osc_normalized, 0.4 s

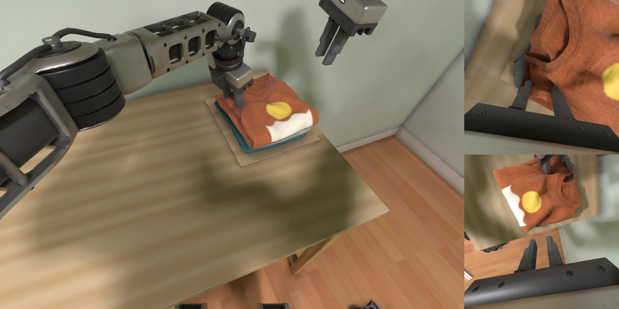R 582 -200 1013, 9 11 -99, 94 31 12, 20. L 615 -3 873, 19 -8 -98, -75 -65 -9, 39. Base. Head 0 52. Camera 115 0 1262, 62 0 -79, 0 -100 0

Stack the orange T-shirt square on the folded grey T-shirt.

[0.000, 0.000, 0.000, 0.000, 0.000, 0.000, 0.63, 0.004, -0.001, 0.009, 0.003, 0.003, 0.000, 0.64, 0.000, 0.000, 0.000, 0.000, 0.000]
